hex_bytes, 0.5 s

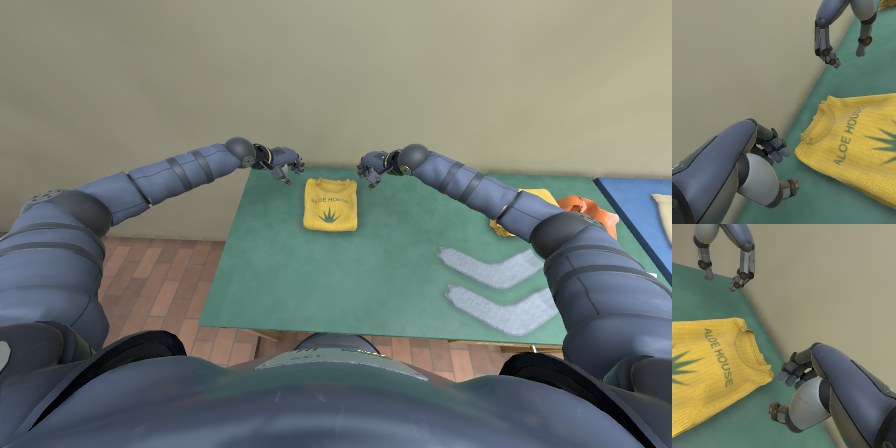R 101 545 508, -7 99 12, -52 -14 84, 30, tips 15 24 124, 21 69 125, 4 69 125, -12 70 122, -28 72 109. L -138 545 522, 9 99 11, -61 14 -78, 29, tips 15 -25 124, 21 -69 125, 4 -69 125, -13 -70 122, -27 -72 109. Base. Head 3 58. Camera 1469, 0 85 53, 100 0 0

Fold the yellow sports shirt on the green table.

A7B7137E87DD79BA2D9AA7FF7D08008008328008008328007FF8388017FF8318008F45A383E7877E66CDA0F7FF8377FF8017CF8007FF7D180080B7D08017FF7C8800800800800800800
